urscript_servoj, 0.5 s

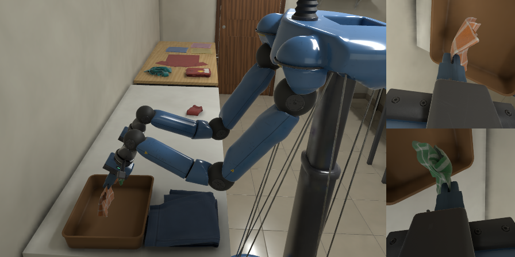R joints -14 26 86 -7 -83 -77, 679 -97 210, 50 0 -87, 87 0 50, 3. L joints -12 26 87 -6 -83 -79, 679 113 212, 50 0 -86, -86 -1 -50, 3. Torso joints 762. Base. Camera 322 1078 950, 4 -89 -45, -100 -5 2
servoj([-0.2391, 0.4620, 1.4978, -0.1205, -1.4520, -1.3498]) # right
rq_move(248) # right
servoj([-0.2072, 0.4485, 1.5210, -0.1057, -1.4527, -1.3701]) # left
rq_move(248) # left
set_torso([0.762])
set_base([0.000, 0.000, 0.0000])

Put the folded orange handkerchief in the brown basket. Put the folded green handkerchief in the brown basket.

servoj([-0.2702, 0.5620, 1.3077, -0.1408, -1.3418, -1.3055]) # right
rq_move(253) # right
servoj([-0.1637, 0.5229, 1.3719, -0.0899, -1.3511, -1.4041]) # left
rq_move(249) # left
set_base([0.000, 0.000, -0.0001])
